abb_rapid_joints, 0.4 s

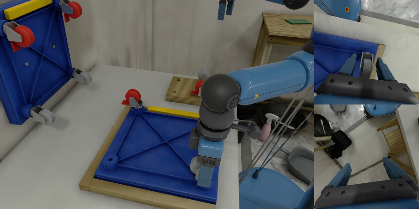R joints 16 20 92 0 -112 -16, 530 -341 226, 0 0 -100, 0 100 0, 94. L joints 63 -8 101 0 -93 -42, 220 492 92, 0 0 -100, -37 93 0, 58. Torso joints 832. Base. Camera 86 912 580, 45 -68 -57, -83 -56 2
T_ROB_R: MoveAbsJ [15.5,19.9,91.7,0.0,-111.6,-15.6], vmax, fine, tool0;
T_ROB_R: g_MoveTo 94.0;
T_ROB_L: MoveAbsJ [63.2,-7.6,101.4,0.1,-93.4,-41.7], vmax, fine, tool0;
T_ROB_L: g_MoveTo 58.2;
Set_torso [831.7];
Set_base [0.0,0.0,0.0];

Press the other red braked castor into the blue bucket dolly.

T_ROB_R: MoveAbsJ [15.6,19.9,91.7,0.0,-111.6,-15.6], vmax, fine, tool0;
T_ROB_L: MoveAbsJ [63.3,-7.8,104.0,0.2,-96.0,-41.8], vmax, fine, tool0;
T_ROB_L: g_MoveTo 58.5;
Set_base [0.1,0.0,0.0];
